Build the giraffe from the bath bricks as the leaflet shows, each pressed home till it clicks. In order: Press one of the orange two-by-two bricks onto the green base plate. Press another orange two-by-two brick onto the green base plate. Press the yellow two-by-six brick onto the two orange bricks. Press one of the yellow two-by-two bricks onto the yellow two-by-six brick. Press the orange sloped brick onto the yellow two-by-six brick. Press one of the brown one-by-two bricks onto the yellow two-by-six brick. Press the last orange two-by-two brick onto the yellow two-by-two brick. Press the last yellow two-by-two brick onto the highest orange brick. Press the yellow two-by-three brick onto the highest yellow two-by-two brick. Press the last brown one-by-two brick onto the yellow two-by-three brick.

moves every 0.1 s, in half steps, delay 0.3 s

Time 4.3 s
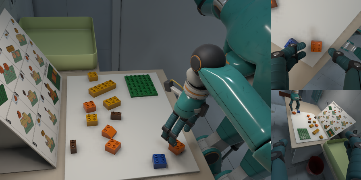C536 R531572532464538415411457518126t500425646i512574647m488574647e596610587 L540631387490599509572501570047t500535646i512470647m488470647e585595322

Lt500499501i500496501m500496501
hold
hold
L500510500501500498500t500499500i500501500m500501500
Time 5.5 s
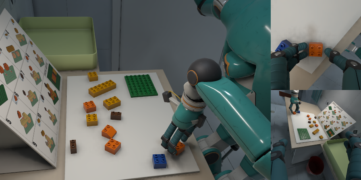C536 R531572532464538415411457518126t500425646i512574647m488574647e596610587 L541640387492599510572499569038t500528645i512473647m488473647e587600322

hold
Lt500495500i500505500m500505500
hold
Lt500495500i500505500m500505500
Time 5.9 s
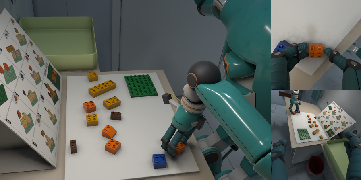C536 R531572532464538415411457518126t500425646i512574647m488574647e596610587 L541641387492599510572499569038t500528645i512473647m488473647e587600322

Lt500495500i500505500m500505500
Lt500499500i500505500m500505500
Lt500492497i500506498m500506498
Lt500482493i500513495m500513495
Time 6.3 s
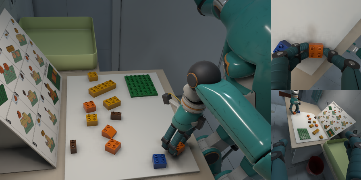C536 R531572532464538415411457518126t500425646i512574647m488574647e596610587 L541641387492599510572499569029t500524646i512477647m488477647e587600322

Lt500476490i500516494m500516494
L499492504t500478491
L496478515500502500500t500477490i500517494m500517494
L489470537500506500500
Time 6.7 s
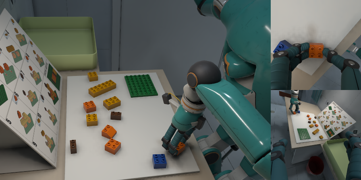C536 R531572532464538415411457518126t500425646i512574647m488574647e596610587 L541641387492599510572499569026t500522645i512479646m488479646e587600322

L480472564500510500500e432490541
L475478587500514500500e415482555
L470482599499518502500e409472566
L468486605499522502500e410472574
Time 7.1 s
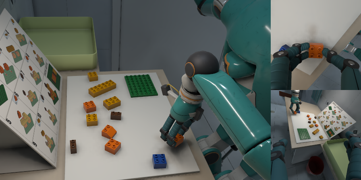C536 R531572532464538415412457518126t500425646i512574647m488574647e596610587 L538635394492599510575499566025t500522645i512479646m488479646e578599327

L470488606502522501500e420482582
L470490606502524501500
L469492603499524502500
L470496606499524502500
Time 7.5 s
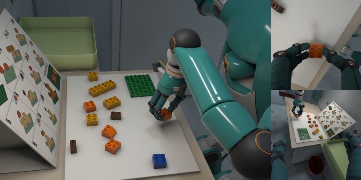C536 R531572532464538415411457518126t500425646i512574647m488574647e596610587 L531632417493599511584500554025t500522645i512479646m488479646e559594343

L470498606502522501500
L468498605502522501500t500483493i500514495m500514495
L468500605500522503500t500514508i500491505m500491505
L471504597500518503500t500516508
